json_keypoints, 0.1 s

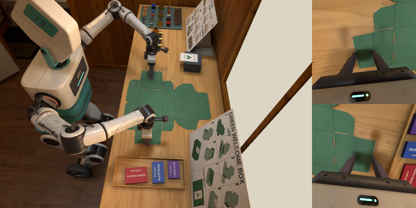R 521 -198 15, 0 7 -100, 8 -99 -7, 61. L 485 266 15, 0 -7 -100, 7 -99 7, 61. Base. Camera 595 -702 1029, -4 58 -81, 99 11 2
{"right": {"points": [521.0, -206.0, 134.6, 517.8, -157.5, 17.7, 524.3, -238.0, 12.1]}, "left": {"points": [485.2, 274.8, 134.6, 488.1, 226.1, 17.8, 482.1, 306.6, 12.1]}, "base": [0.0, 0.0, 0.000]}

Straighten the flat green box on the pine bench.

{"right": {"points": [521.1, -210.0, 138.0, 517.5, -160.9, 21.5, 523.6, -240.4, 15.3]}, "left": {"points": [484.4, 279.9, 139.0, 487.7, 230.6, 22.6, 481.9, 310.3, 16.3]}}
